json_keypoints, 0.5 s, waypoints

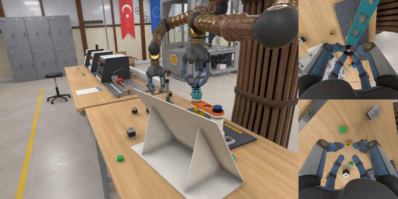R 496 -293 85, -1 0 -100, -32 95 0, 47, tips 0 -33 179, 34 0 179, 0 34 179, -34 0 179. L 422 119 227, 1 0 -100, -76 -65 -1, 24, tips 0 22 177, 22 -1 178, -2 -22 177, -25 2 178. Base. Camera 889 993 491, -24 -91 -33, -96 27 -6
{"right": {"points": [497.0, -293.4, 205.0, 506.5, -325.2, 84.8, 485.2, -261.4, 85.1], "thumb": [0.0, -33.3, 178.8], "index": [33.5, 0.1, 178.8], "middle": [-0.1, 33.6, 178.6], "ring": [-33.6, -0.2, 178.7]}, "left": {"points": [421.0, 118.9, 347.2, 405.4, 104.4, 227.1, 439.2, 133.1, 227.4], "thumb": [0.0, 22.2, 177.3], "index": [22.5, -0.9, 177.5], "middle": [-2.2, -21.7, 177.2], "ring": [-24.7, 1.9, 178.0]}, "base": [0.0, 0.0, 0.000]}

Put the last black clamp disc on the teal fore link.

{"right": {"points": [496.5, -292.7, 178.8, 506.9, -324.6, 58.7, 485.6, -260.6, 58.8], "thumb": [0.0, -33.4, 178.8], "index": [33.9, 0.1, 178.9], "middle": [-0.3, 34.1, 178.7], "ring": [-34.0, -0.2, 178.9]}, "left": {"points": [414.4, 120.9, 331.6, 403.2, 111.6, 211.6, 425.6, 130.6, 211.6], "thumb": [0.0, 0.3, 163.3], "index": [-10.5, 0.1, 154.5], "middle": [-0.2, 11.3, 154.2], "ring": [10.3, -0.1, 154.9]}, "base": [-0.1, 0.1, 0.000]}
